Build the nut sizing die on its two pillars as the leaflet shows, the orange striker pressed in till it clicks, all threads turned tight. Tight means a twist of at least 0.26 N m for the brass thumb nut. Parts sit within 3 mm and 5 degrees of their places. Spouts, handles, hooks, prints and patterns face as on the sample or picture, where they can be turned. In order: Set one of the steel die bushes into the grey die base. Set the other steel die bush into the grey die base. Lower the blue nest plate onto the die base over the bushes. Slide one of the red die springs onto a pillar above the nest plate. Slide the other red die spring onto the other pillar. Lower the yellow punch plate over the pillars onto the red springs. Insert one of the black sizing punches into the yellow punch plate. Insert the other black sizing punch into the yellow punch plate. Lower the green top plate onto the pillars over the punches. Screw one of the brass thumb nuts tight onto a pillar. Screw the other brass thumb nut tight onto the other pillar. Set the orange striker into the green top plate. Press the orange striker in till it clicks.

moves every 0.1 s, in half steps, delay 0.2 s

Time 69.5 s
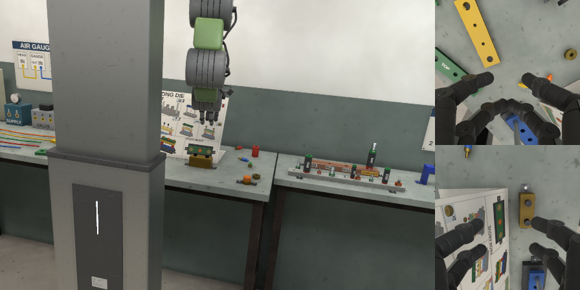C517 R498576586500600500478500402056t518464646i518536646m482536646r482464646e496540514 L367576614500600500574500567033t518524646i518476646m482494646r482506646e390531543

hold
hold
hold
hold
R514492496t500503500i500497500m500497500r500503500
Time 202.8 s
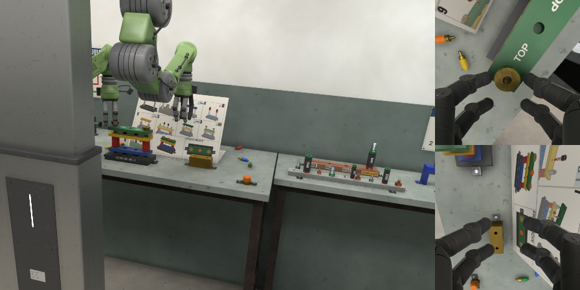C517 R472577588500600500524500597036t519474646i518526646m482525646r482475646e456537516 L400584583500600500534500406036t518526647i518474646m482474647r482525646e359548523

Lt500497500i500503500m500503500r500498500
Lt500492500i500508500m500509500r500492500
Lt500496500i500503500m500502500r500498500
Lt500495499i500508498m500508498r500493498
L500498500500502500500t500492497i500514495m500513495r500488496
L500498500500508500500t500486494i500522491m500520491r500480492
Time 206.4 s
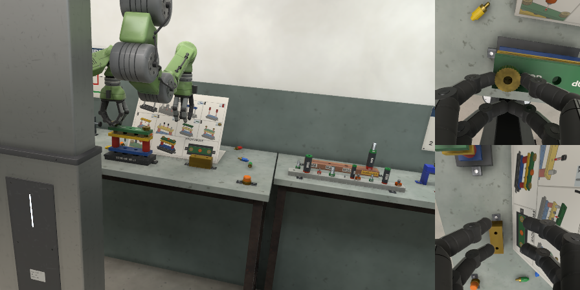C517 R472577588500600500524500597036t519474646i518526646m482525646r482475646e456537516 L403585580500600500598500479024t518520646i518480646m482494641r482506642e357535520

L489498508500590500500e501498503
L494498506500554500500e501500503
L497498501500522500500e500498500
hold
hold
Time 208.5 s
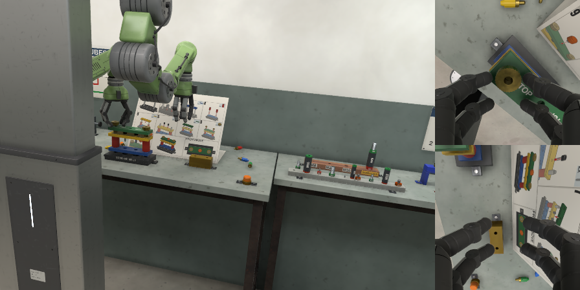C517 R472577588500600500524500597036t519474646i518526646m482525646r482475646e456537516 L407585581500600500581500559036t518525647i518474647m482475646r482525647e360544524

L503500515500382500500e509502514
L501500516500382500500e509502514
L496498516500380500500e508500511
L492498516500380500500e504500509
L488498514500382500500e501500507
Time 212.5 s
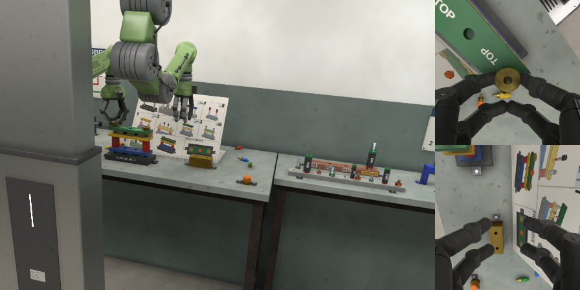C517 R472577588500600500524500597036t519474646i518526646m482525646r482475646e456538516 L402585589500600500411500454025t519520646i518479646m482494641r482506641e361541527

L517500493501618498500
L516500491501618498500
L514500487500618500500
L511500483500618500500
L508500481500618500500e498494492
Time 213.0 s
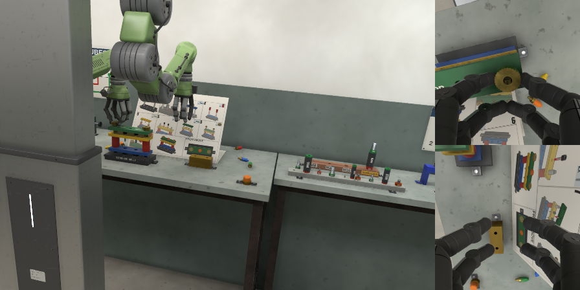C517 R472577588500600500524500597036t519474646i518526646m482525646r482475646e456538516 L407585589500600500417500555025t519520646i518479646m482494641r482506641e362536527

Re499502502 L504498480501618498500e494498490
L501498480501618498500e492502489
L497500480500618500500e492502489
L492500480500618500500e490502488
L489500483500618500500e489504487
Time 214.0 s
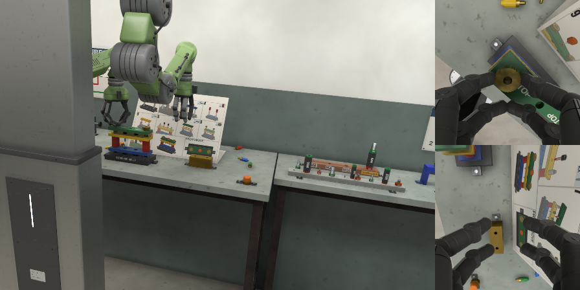C517 R472577588500600500524500597036t519474646i518526646m482525646r482475646e456538516 L406585581500600500591500542025t519520646i518479646m482494641r482506641e358535522

L482500504500620500500e496502495
L483500507500618500500e497498496
L486500509500606500500e500498500
Re500502500 L488500510500588500500e500492500
L494500506500554500500
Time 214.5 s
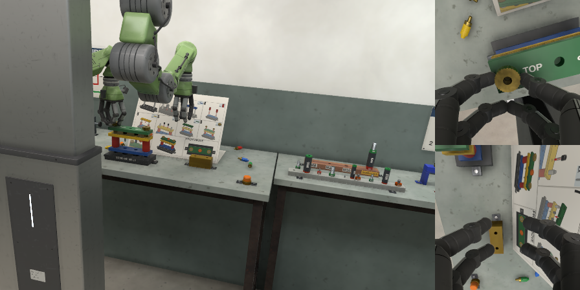C517 R472577588500600500524500597036t519474646i518526646m482525646r482475646e456537516 L401585581500600500581500442025t519520646i518479646m482494641r482506641e357536520

hold
L498498499500504500500
hold
hold
Lt500488496i500517494m500505498r500495498
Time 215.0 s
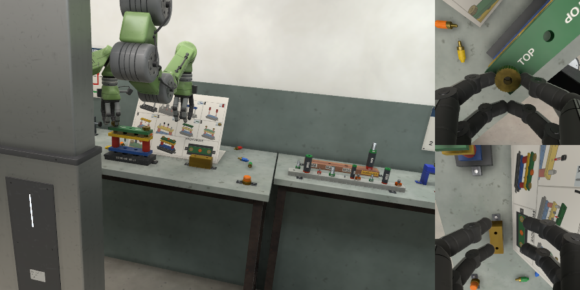C517 R472577588500600500524500597036t519474646i518526646m482525646r482475646e456537516 L400585583500600499550500413025t519520646i518480646m482494641r482506641e357534520

L499500497502498501500t500496499i500506499m500502500r500498500
L499500497500492500500t500501500i500499500m500499500r500501500
L502500496500484500500t500501500i500499500m500499500r500501500
L503500495500464500500t500502500i500498500m500498500r500502500
L506500492500442500500t500502500i500498500m500498500r500502500
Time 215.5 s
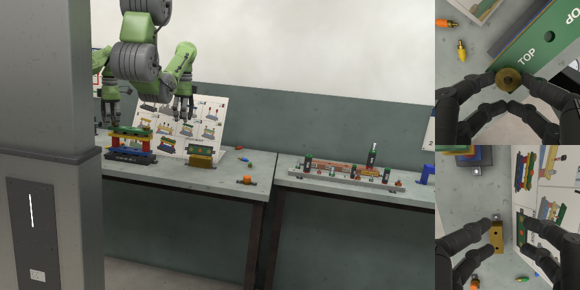C517 R472576588500600500524500597036t519474646i518526646m482525646r482475646e456537516 L400585582500600500553500415028t519522647i518478647m482493642r482507642e357534520

Re500494500 L510500490500414500500t500504499i500495499m500492501r500508501
L513498489500394500500i500496500m500487503r500513503
L516498491500384500500t500501500i500498500m500486504r500514504
L518498496500382500500m500489503r500511503
L518500500500382500500
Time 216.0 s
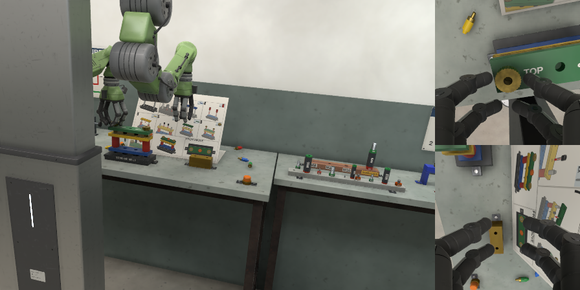C517 R472577588500600500524500597036t519474646i518526646m482525646r482475646e456537516 L403585581500600500595500469037t519526646i518474646m482484644r482516644e357538520

L517500502500382500500m500496501r500504501
L515500506500382500500
L513498509500384500500
L511498513500382500500e514510516
L508500515500382500500e512502515
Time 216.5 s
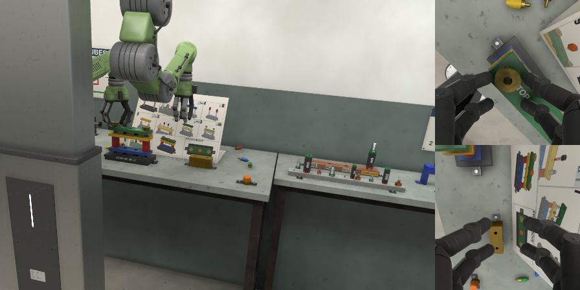C517 R472577588500600500524500597036t519474646i518526646m482525646r482475646e456537516 L407585582500600500574500568036t519525647i518474646m482475646r482525646e360544524

L503500515500382500500e509500514
L499498515500382500500e509500514
L496498516500382500500e506500510
L492500516500382500500e504500509
L488500514500382500500e502500505
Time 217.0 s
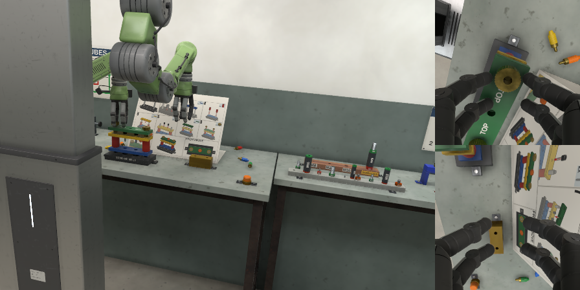C517 R472577588500600500524500597036t519474646i518526646m482525646r482475646e456537516 L409585586500600500477500597036t519525647i518474646m482474646r482525646e363545528

L485498510500382500500e500500504
L483498507500382500500e497500501
L482498504500382500500e496500498
L482500500500382500500e494500494
L481500497500382500500e492502494
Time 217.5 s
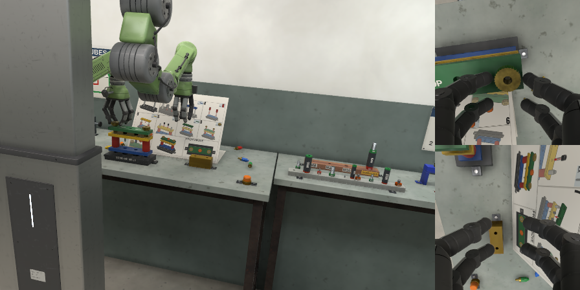C517 R472577588500600500524500597036t519474646i518526646m482525646r482475646e456537516 L405585589500600500404500528036t519525647i518474646m482474646r482525646e363545529

L481500492500382500500e491502491
L483498489500382500500e490500488
L485498485500382500500e491500486
L488500485500382500500e491500486
L491500482500382500500e491502486
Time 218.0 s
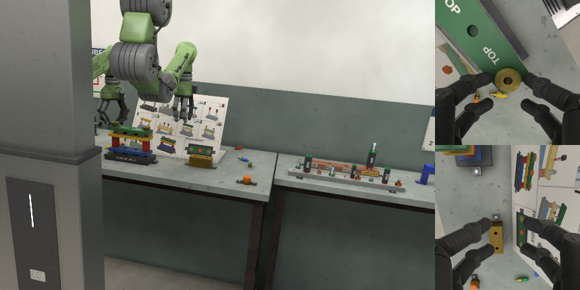C517 R472577588500600500524500597036t519474646i518526646m482525646r482475646e456537516 L401585588500600500429500430036t519525647i518474646m482474646r482525646e361545527

L496498482500384500500e494504490
L499500481500396500500
L501500485500412500500
L501498489500446500500
hold
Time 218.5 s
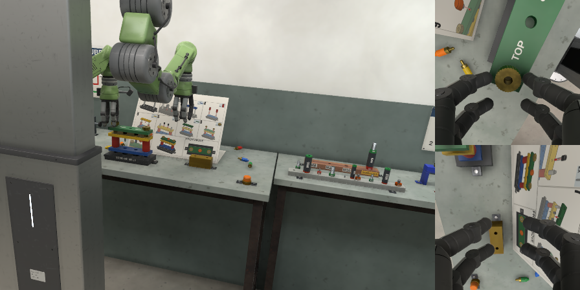C517 R472577588500600500524500597036t519474646i518526646m482525646r482475646e456537516 L400585584500600500521500402036t519525647i518474646m482474646r482525646e359547523

hold
hold
Lt500494500i500505500m500505500r500495500
Lt500489500i500511500m500511500r500489500
L500500500t500497499i500504499m500504499r500496499
L500500500500502500500t500494497i500510497m500510497r500491497
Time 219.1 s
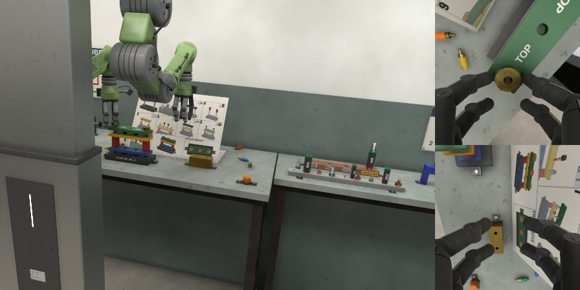C517 R472577588500600500524500597036t519474646i518526646m482525646r482475646e456537516 L400585583500600500536500407031t519523647i518476647m482476646r482524646e359548523

L500500500500508500500t500488495i500517493m500514494r500486494
L499500502500516500500t500485494i500520492m500517493r500483493
L498500504500536500500t500484494i500521492m500514494r500486494
L498498508500558500500t500484494m500508497r500492497
L500498513500586500500m500506498
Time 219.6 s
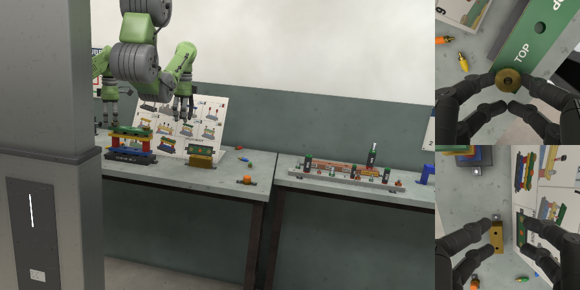C517 R472577588500600500524500597036t519474646i518526646m482525646r482475646e456537516 L400585584500600500527500404024t519520646i518480646m482494641r482506641e359548523

L501498514500606500500
L506498514501616498500
L509500514501618498500
L512498511500618500500
L515498510500618500500
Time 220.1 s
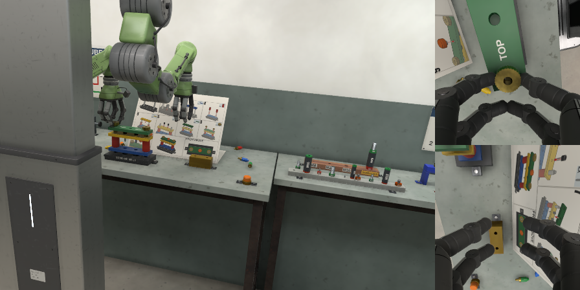C517 R472577588500600500524500597036t519474646i518526646m482525646r482475646e456537516 L400585587500600500445500416024t519520646i518480646m482494641r482506641e360544525

L518498505501618498500
L518498500501620498500
L517498498503620499500
L517498493500618500500
L516498491500618500500
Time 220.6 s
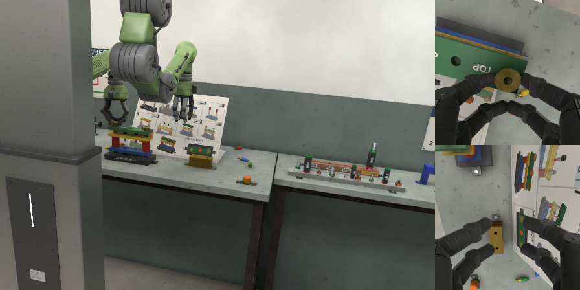C517 R472577588500600500524500597036t519474646i518526646m482525646r482475646e456537516 L404585589500600500400500508024t519520646i518480646m482494641r482506641e361539527

L514498487500618500500
L511498483501620498500
L508498481501620498500
L504498480500618500500e494494490
L500500479500618500500e494500490
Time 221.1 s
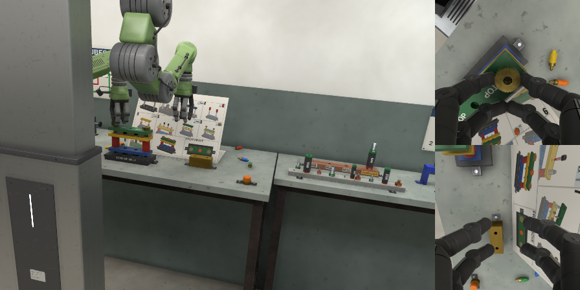C517 R472577588500600500524500597036t519474646i518526646m482525646r482475646e456537516 L408585587500600500459500591024t519520646i518480646m482494641r482506641e362535527

L497500480500618500500e492506489
L492498480500620500500e490506488
L489498483500620500500e489502487
L485500485500620500500e489500487
L483500489500618500500e490502488
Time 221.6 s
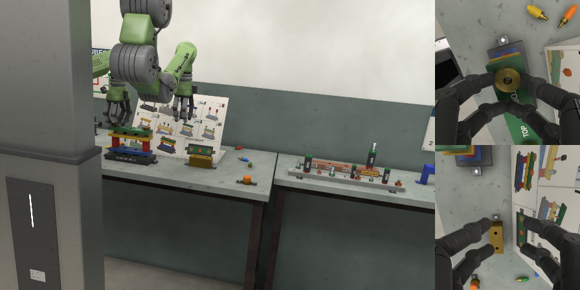C517 R472577588500600500524500597036t519474646i518526646m482525646r482475646e456537516 L408586582500600500560500580024t519520646i518480646m482494641r482506641e360535524

L481500492500618500500e490502488
L481498497500618500500e491500491
Re500498500 L479498500500620500500e495504493
L481500506500620500500e496500495
L483500507500618500500e498498499
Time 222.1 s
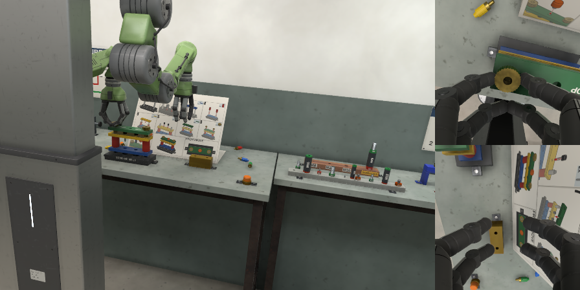C517 R472577588500600500524500597036t519474646i518526646m482525646r482475646e456537516 L404586580500600500599500487024t519520646i518480646m482494641r482506641e357535521

L486498509500606500500e500494500
L490498510500590500500
L494498506500554500500
hold
hold
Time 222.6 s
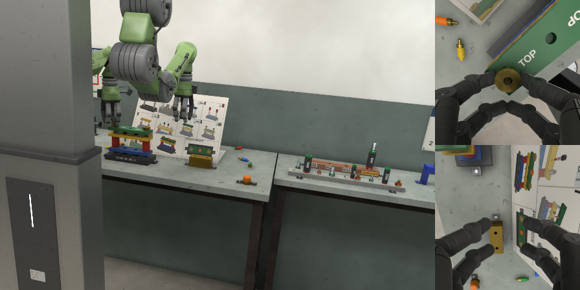C517 R472577588500600500524500597036t519474646i518526646m482525646r482475646e456537516 L400586583500600499547499412024t519520646i518480646m482494641r482506641e357534520

L498500499501500498500
hold
hold
Lt500488496i500516494m500505498r500495498
L498498499500498500500t500496499i500506499m500502500r500498500
